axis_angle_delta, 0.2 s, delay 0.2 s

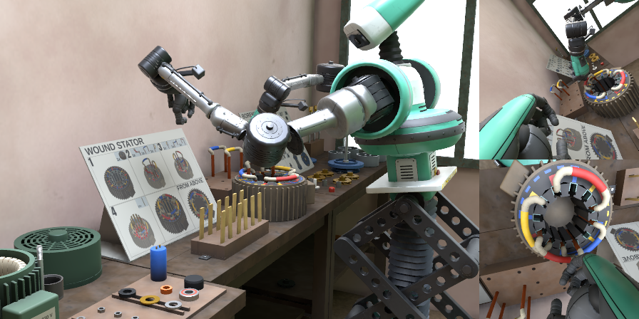R 499 -48 962, 71 -57 -42, -11 49 -86, 12, tips 18 27 106, 18 66 108, 7 43 74, -10 40 66, -21 39 60. L 513 313 1061, 6 -28 -96, -16 94 -29, 13, tips 18 -27 106, 17 -67 108, 6 -43 74, -10 -40 66, -22 -39 60. Base. Camera -332 1619 1250, 46 -87 -18, -88 -47 1

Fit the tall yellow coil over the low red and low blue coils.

right position: 4.9 -4.4 -1.0; rotation: 0.56 -0.17 -0.81 38.1; gripper: 1.3; thumb: 0.0 0.0 0.0; index: 0.0 0.0 0.0; middle: 0.0 0.0 0.0; ring: 0.0 0.0 0.0; little: 0.0 0.0 -0.1
left position: 0.0 0.0 0.0; gripper: 1.3; thumb: 0.0 0.0 0.0; index: 0.0 0.0 -0.1; middle: 0.0 0.0 0.0; ring: 0.0 0.0 0.0; little: 0.1 0.0 -0.1
base: 0.0 0.0 0.0
